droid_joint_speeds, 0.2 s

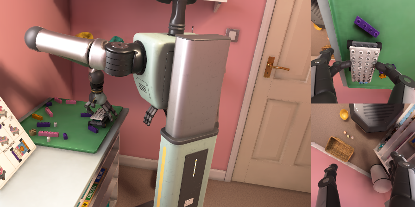R joints -14 2 -14 128 -3 -115 -73, 349 -157 8, 0 0 -100, 0 100 0, 126, tips 0 -75 145, 23 74 147, 0 74 147, -23 74 147. L joints 99 45 -122 127 -57 -16 36, 423 178 65, 14 -11 -98, 65 76 0, 53, tips 0 37 132, 23 -77 145, 0 -34 134, -23 -89 140. Torso joints 670. Base. Camera -818 646 716, 76 -51 -39, -52 -85 9

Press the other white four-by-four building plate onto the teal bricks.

[0.00, 0.00, 0.00, -0.01, 0.00, 0.01, 0.00, 0.00, 0.000, 0.000, 0.000, 0.000, 0.000, 0.000, 0.000, 0.000, 0.000, 0.000, 0.000, 0.000, 0.10, 0.00, -0.08, 0.03, 0.04, 0.05, 0.02, 0.56, 0.000, 0.002, 0.006, 0.000, -0.007, -0.002, 0.000, -0.010, 0.010, 0.000, 0.000, 0.000, 0.005, 0.000, 0.000, 0.00]
